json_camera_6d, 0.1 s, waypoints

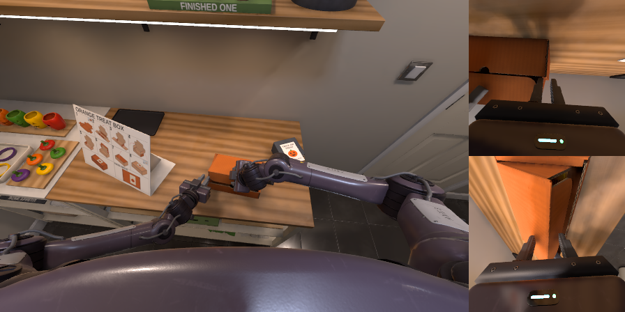R 1 82 723, -29 10 95, -10 99 -13, 48. L -125 95 760, 27 -43 86, -95 -25 17, 15. Base. Head 0 56. Camera 772, 0 -56 -83
{"right": {"position": [0.001, 0.082, 0.723], "rotation": [0.951, 0.133, 0.279, -0.098, 0.986, -0.134], "gripper": 0.048}, "left": {"position": [-0.125, 0.095, 0.760], "rotation": [-0.145, 0.868, 0.475, -0.951, -0.254, 0.174], "gripper": 0.015}, "base": [0.000, 0.000, 0.000], "head": [-0.001, 0.976]}

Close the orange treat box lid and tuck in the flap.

{"right": {"position": [0.002, 0.083, 0.722], "rotation": [0.951, 0.131, 0.279, -0.097, 0.987, -0.131], "gripper": 0.047}, "left": {"position": [-0.124, 0.095, 0.761], "rotation": [-0.148, 0.870, 0.470, -0.952, -0.255, 0.173], "gripper": 0.014}, "base": [0.000, 0.000, 0.001], "head": [0.000, 0.976]}
